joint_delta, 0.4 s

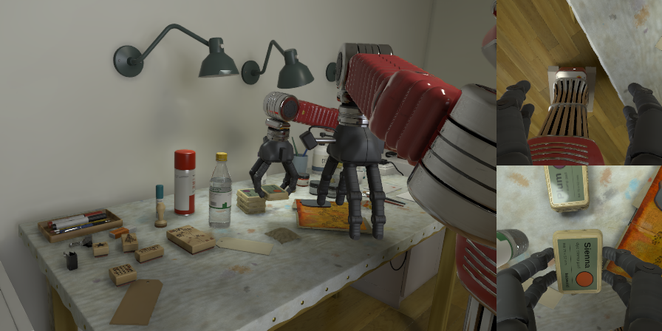R joints 92 87 -66 116 -90 103 17, 425 -489 102, 1 -10 -100, -98 -19 1, 60, tips 19 -39 146, 18 37 146, -18 38 146, -18 -38 146. L joints 116 6 -75 104 -74 103 11, 393 -68 191, 0 0 -100, 0 -100 0, 126, tips 18 74 147, 18 -74 147, -18 -74 147, -18 74 147. Torso joints 229. Camera 651 483 401, -15 -96 -23, -99 14 5

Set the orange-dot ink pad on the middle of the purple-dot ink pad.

R491502505434480494418485t500515497i500476494m500476495r500525495
